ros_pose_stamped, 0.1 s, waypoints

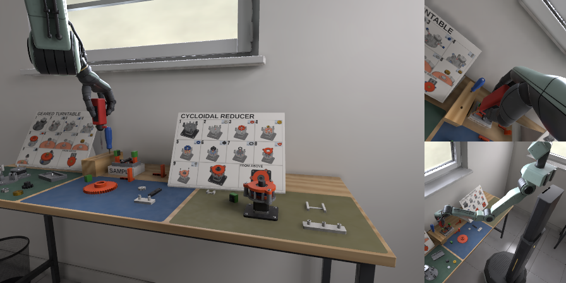R 582 483 1049, 2 -5 -100, 99 11 1, 36, tips 19 28 148, 25 82 150, 5 83 150, -16 77 145. Base. Camera -147 -390 1096, 89 42 -17, 43 -90 -1
pose: {position: {x: 0.5819, y: 0.4833, z: 1.0487}, orientation: {x: 0.669, y: 0.743, z: -0.014, w: 0.024}}
gripper: {position: 0.0358}
thumb: {thumb_x: 0.0192, thumb_y: 0.0279, thumb_z: 0.1483}
index: {index_x: 0.0254, index_y: 0.0823, index_z: 0.1500}
middle: {middle_x: 0.0050, middle_y: 0.0833, middle_z: 0.1497}
ring: {ring_x: -0.0164, ring_y: 0.0765, ring_z: 0.1453}
base: {forward: 0.0000, left: 0.0000, turn_left: 0.000}

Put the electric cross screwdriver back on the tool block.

pose: {position: {x: 0.5884, y: 0.5200, z: 1.0455}, orientation: {x: 0.647, y: 0.763, z: -0.006, w: 0.015}}
gripper: {position: 0.0199}
thumb: {thumb_x: 0.0206, thumb_y: 0.0624, thumb_z: 0.1372}
index: {index_x: 0.0263, index_y: 0.0614, index_z: 0.1445}
middle: {middle_x: 0.0063, middle_y: 0.0698, middle_z: 0.1450}
base: {forward: -0.0006, left: 0.0000, turn_left: -0.001}
